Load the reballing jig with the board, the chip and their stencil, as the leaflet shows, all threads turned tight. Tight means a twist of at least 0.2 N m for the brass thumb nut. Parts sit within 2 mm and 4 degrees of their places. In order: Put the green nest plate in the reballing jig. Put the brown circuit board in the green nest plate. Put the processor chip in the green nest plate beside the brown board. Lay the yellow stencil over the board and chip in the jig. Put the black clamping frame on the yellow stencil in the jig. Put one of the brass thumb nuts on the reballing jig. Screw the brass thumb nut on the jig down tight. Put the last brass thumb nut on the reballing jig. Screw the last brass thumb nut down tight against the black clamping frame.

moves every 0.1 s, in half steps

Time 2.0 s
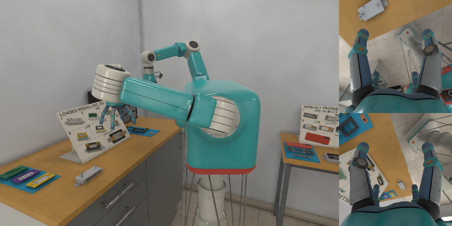C514 R471550550501600500497500400126t500427623i572500623m500572623r428500623e534486585 L444564469500600500504500600126t500573623i573500623m500427623r427500623e461513398

R502498501 L502498501
B500500497
B501500489
B502500476
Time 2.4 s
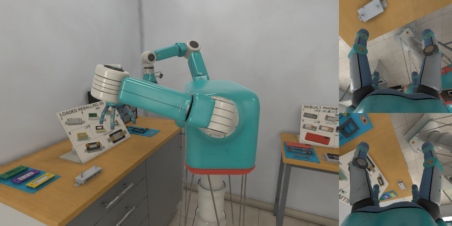C514 R472550551501600500495500400126t500427623i572500623m500572623r428500623e535486585 L444564470500600500506500600126t500573623i573500623m500427623r427500623e460513398

B504499463
B505498454
R501498502 L499498502 B505497446
B506496438
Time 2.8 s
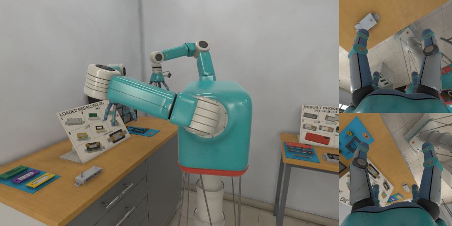C514 R485550560501600500481500402126t500427623i572500623m500572623r428500623e549486585 L444564485500600500520500598126t500573623i573500623m500427623r427500623e450514409

B508494433
R502498501 L501498502 B508491431
B508490433
B507488432
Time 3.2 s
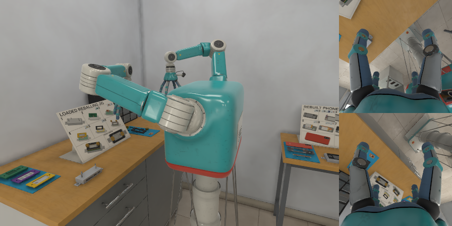C514 R505550571500600499458500409126t500427623i572500623m500572623r428500623e573486580 L447564507500600500542500591126t500573623i573500623m500427623r427500623e437514432

B507485433
B506483436
B507480439
B506478447
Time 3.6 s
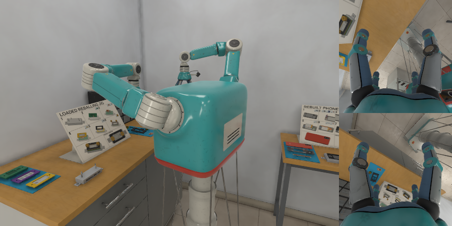C514 R523550576500600499441500419126t500427623i572500623m500572623r428500623e594486570 L454564524500600500559500580126t500573623i573500623m500427623r427500623e428514456

B506476455
B506474463
B506472468
R499498502 B505471478
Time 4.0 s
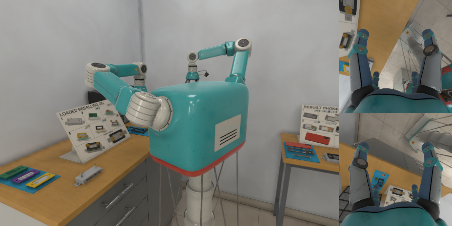C514 R536550577500600499431500428126t500427623i572500623m500572623r428500623e606486562 L461564536500600500570500571126t500573623i573500623m500427623r427500623e426514471

L501496498 B505470483
R501496496
L503496497
L501498498
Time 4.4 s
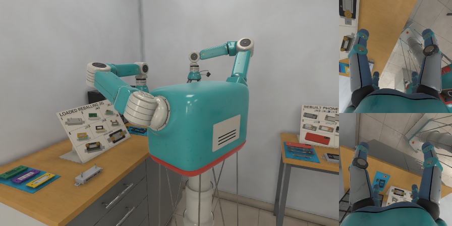C514 R538550577500600499429500430126t500427623i572500623m500572623r428500623e608486559 L462564537500600500572500570126t500573623i573500623m500427623r427500623e425513474

hold
hold
hold
hold
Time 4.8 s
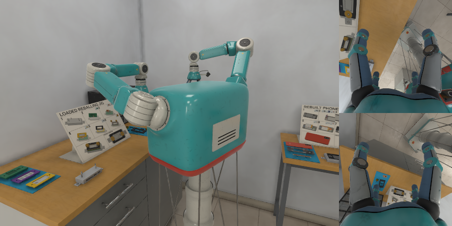C514 R538550577500600499429500430126t500427623i572500623m500572623r428500623e607486560 L462564537500600500572500570126t500573623i573500623m500427623r427500623e425514474

B500500499
B500500492
B502500479
B504499466
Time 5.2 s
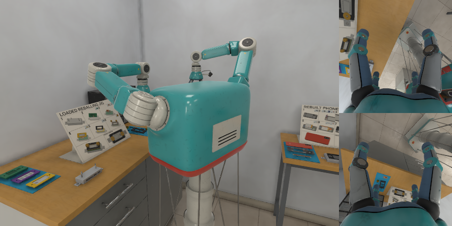C514 R542550576500600499427500432126t500427623i572500623m500572623r428500623e610486557 L465564538500600500574500567126t500573623i573500623m500427623r427500623e426513475

R500498500 L499500502 B503499449
B503498438
R504498499 B502496431
L502496501 B502494428
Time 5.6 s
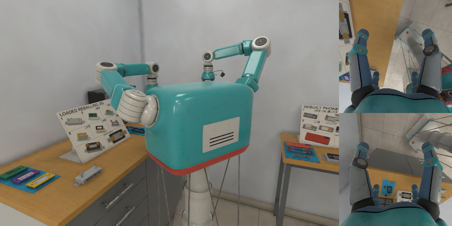C514 R561550572500600499416500446126t500427623i572500623m500572623r428500623e623486543 L478564549500600500585500553126t500573623i573500623m500427623r427500623e428514493

B501492426
B502490427
B503487432
B503485440
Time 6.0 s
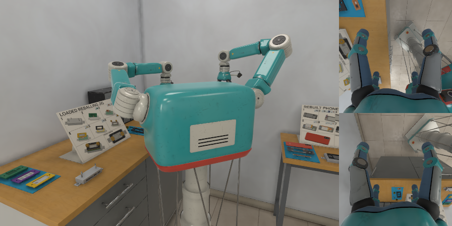C514 R583550562500600499406500466126t500427623i572500623m500572623r428500623e637486520 L497564558500600500594500533126t500573623i573500623m500427623r427500623e436514514

B502483453
B502482465
B501481476
R499498502 B500479490
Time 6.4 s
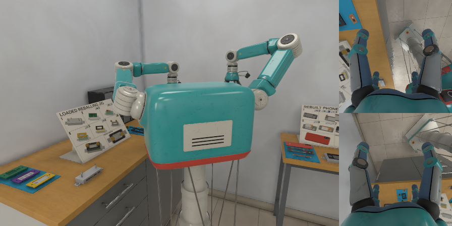C514 R591550558500600499403500475126t500427623i572500623m500572623r428500623e642486508 L505564562500600500597500524126t500573623i573500623m500427623r427500623e441514525

L498498499
hold
hold
hold
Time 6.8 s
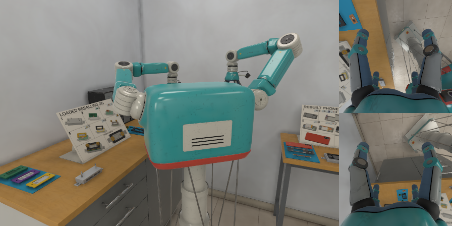C514 R591550558500600499403500475126t500427623i572500623m500572623r428500623e642486508 L505564562500600500597500524126t500573623i573500623m500427623r427500623e441514526

hold
hold
hold
hold
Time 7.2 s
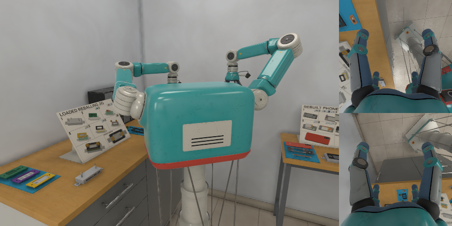C514 R591550558500600499403500475126t500427623i572500623m500572623r428500623e642486507 L505564562500600500597500524126t500573623i573500623m500427623r427500623e441514526

hold
B500500500
R501506498e490496493 L501506498e499512502
R501520498e475496484 L501520498e499534504
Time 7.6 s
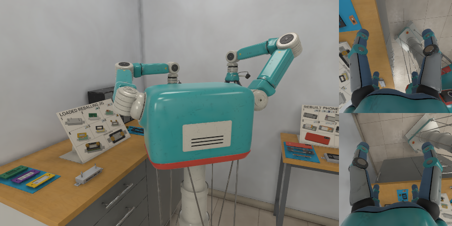C514 R591552558500600499403500475126t500427623i572500623m500572623r428500623e641486507 L505566562500600500597500524126t500573623i573500623m500427623r427500623e441514526

R499536498e468504482 L499536498e498550506
R499546498e467512484 L499546498e498556506
R501546498e469516486 L500548500e498556506
R501540498e476522489 L502542501e499552504
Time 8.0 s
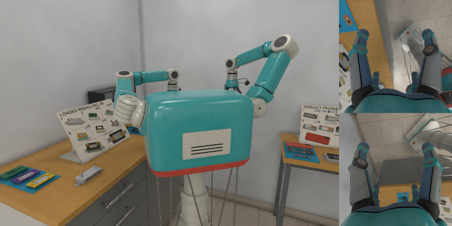C514 R591561558500600499403500476126t500427623i572500623m500572623r428500623e635488503 L505575562500600500597500524126t500573623i573500623m500427623r427500623e441526528

R501532498e488532492 L501532498e499546504
R501518498e497534495 L501518496e499536502
hold
hold
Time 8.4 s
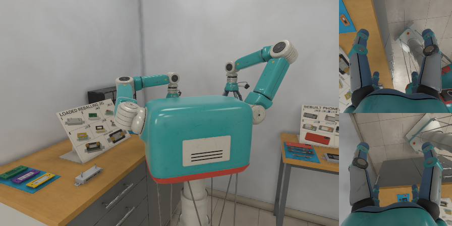C514 R591565558500600499403500476126t500427623i572500623m500572623r428500623e633494502 L505579562500600500597500524126t500573623i573500623m500427623r427500623e441533528

hold
hold
hold
Li501500500r499500499
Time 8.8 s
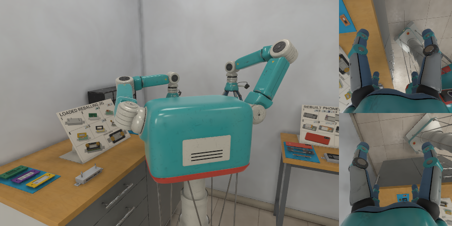C514 R591565558500600499403500476126t500427623i572500623m500572623r428500623e633493502 L505579562500600500597500524126t500573623i573500623m500427623r427500623e441533528

Li507500497r493500497
Li514500492r486500493
Li515500491r484500491
Lr484500489
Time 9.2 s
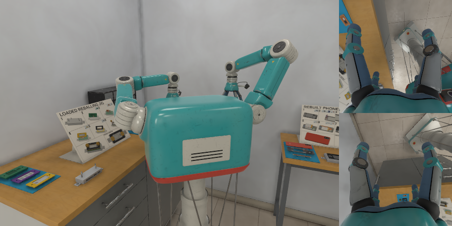C514 R591565558500600499403500476126t500427623i572500623m500572623r428500623e633493502 L505579562500600500597500524126t500573623i584500617m500427623r415500617e441533528

R501498498 Li510500493
Li508500494r493500494
Li506500495
hold
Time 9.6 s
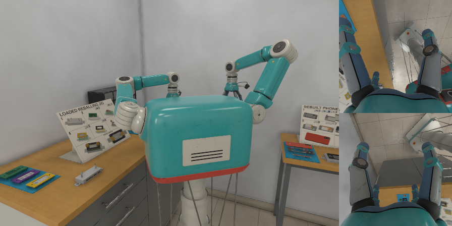C514 R591565558500600499403500476126t500427623i572500623m500572623r428500623e633493502 L505579562500600500597500524126t500573623i595500610m500427623r405500609e441533528

L490492493t500492500m500509500
L474484482t500488500i501500499m500512500
L452478465500494500500t500489500m500511500
L427480449500490500500t500491499m500510499
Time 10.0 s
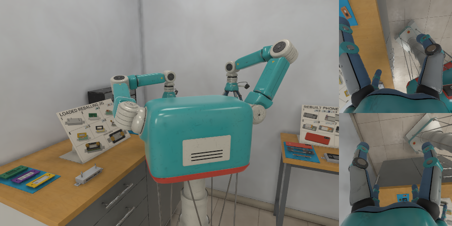C514 R591565558500600499403500476126t500427623i572500623m500572623r428500623e633493502 L498576557501600500596499526108t500560623i596500608m500440623r404500608e435531526

L408482437500482500500t500494500m500511500
L398486430500472500500t500495500m500511500
L394488429499462502500t500495500m500512500
L392490428498456501500t500493500m500511500
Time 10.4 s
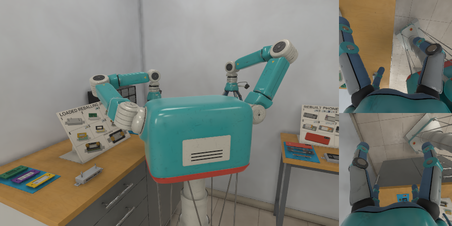C514 R591565558500600499403500476126t500427623i572500623m500572623r428500623e633493502 L476574543500600501588499547087t500553623i596500608m500453623r404500608e413530514

L394492429498452499500t500492500m500505500
L392494428498452499500t500492500m500505500
L393496431499452502500t500492500m500503500
L393498433499452502500t500501500m500506499
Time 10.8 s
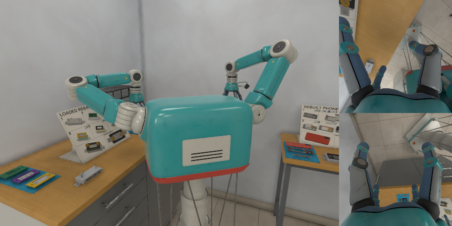C514 R591565558500600499403500476126t500427623i572500623m500572623r428500623e633493502 L453573528500600501566499575071t500543623i596500608m500459623r404500608e394529492

L395500433500452500500t500488498i497500502m500522495r502500502
L390500434500452500500t500496499i500500501m500505499r500500501e457496356
L392504435498452501500t500498500i501500499m500494501r499500500e472496356
L392506436498452501500
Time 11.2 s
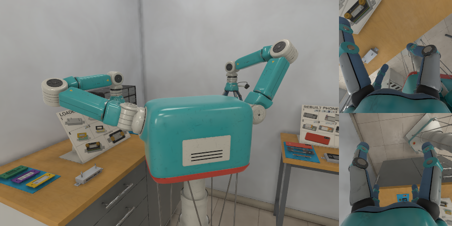C514 R591565558500600499403500476126t500427623i572500623m500572623r428500623e633493502 L429574514500600500535500594062t500540623i596500609m500464623r404500609e384529461

L390510436500452500500
L389512438500452500500
L390512440499452502500
L389514444499452502500
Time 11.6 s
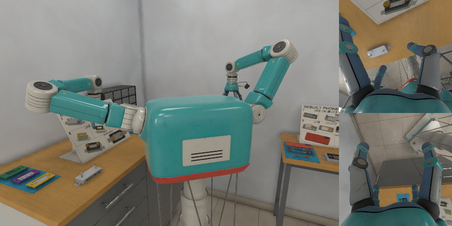C514 R591565558500600499403500476126t500427623i572500623m500572623r428500623e633493502 L405578502500600500499500600068t500540623i596500608m500459623r404500608e387528433

L387520445499452502500
L386524447499452502500e526498439
L386526449500452500500e521502456
L387528452500452500500
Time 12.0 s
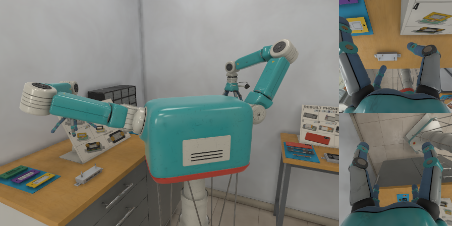C514 R591566558500600499403500476126t500427623i572500623m500572623r428500623e633493502 L381583491501600500464500593068t500540623i596500608m500459623r404500608e393528420

L388530454499452502500
L387532458499454502500
L386538462499452502500
L386542464499452502500
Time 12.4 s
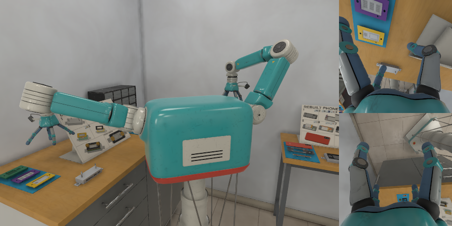C514 R591565558500600499403500476126t500427623i572500623m500572623r428500623e633493502 L359590483501600500437500578068t500540623i596500608m500459623r404500608e393527419

L387544466499452502500
L390544469499454502500
L387548473499458502500
L385552474501462502500
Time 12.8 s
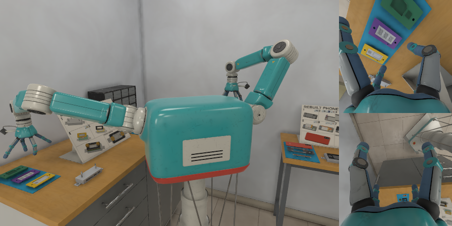C514 R591565558500600499403500476126t500427623i572500623m500572623r428500623e633493502 L335601476501600500415501552068t500540623i596500608m500459623r404500608e387530429

L392552478501472502500
L405550482499482502500
L431542488499492502500
L454534493
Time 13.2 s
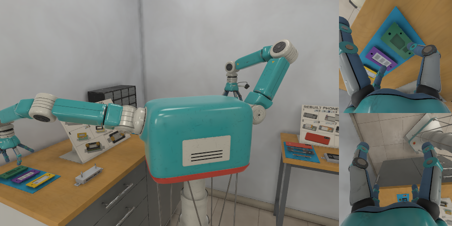C514 R591565558500600499403500476126t500427623i572500623m500572623r428500623e633494502 L314613472500600500408500538068t500540623i596500608m500459623r404500608e381542446

L476520495
L490506497
hold
L500498500
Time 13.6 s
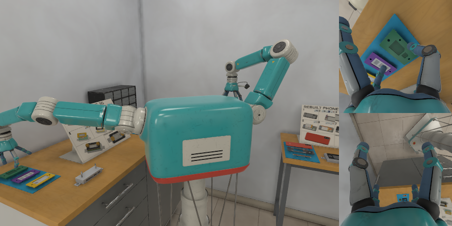C514 R591565558500600499403500476126t500427623i572500623m500572623r428500623e633493502 L312615472500600500408500539068t500540623i596500608m500459623r404500608e380546450

hold
hold
hold
L501494498500498500500
